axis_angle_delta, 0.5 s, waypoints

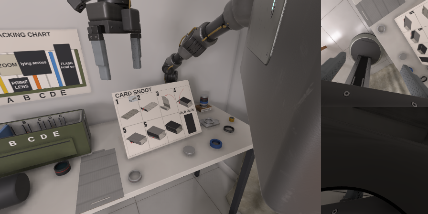R 483 -654 50, 0 0 -100, -26 -97 0, 37. L 384 -49 425, 0 0 -100, 0 -100 0, 110. Base. Camera 160 239 492, 37 -82 -43, -91 -40 -3

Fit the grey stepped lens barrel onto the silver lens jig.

right position: -4.5 -1.7 3.3; rotation: -0.02 0.00 1.00 9.1; gripper: 0.0
left position: 0.0 0.0 0.0; rotation: -0.05 1.00 -0.03 0.1
base: 0.0 0.0 0.0
